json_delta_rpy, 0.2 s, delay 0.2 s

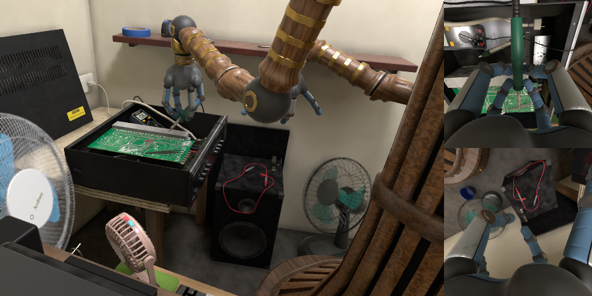R 524 -16 771, 14 -4 -99, 96 -25 14, 25, tips 0 -23 179, 146 0 157, 0 22 179, -146 0 157. L 623 334 779, 7 -4 -100, 8 -100 5, 32, tips 0 26 178, 24 -3 177, 3 -26 178, -27 3 178. Camera -366 679 1189, 79 -41 -46, -42 -90 7

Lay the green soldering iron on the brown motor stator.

{"left": {"position": {"x": 20.0, "y": -7.9, "z": 2.1}, "rotation": {"roll": 1.1, "pitch": -1.7, "yaw": -7.3}, "grip": 0.09, "index": {"index_x": 0.0, "index_y": 1.2, "index_z": 0.0}, "ring": {"ring_x": 0.0, "ring_y": -1.0, "ring_z": 0.0}}}
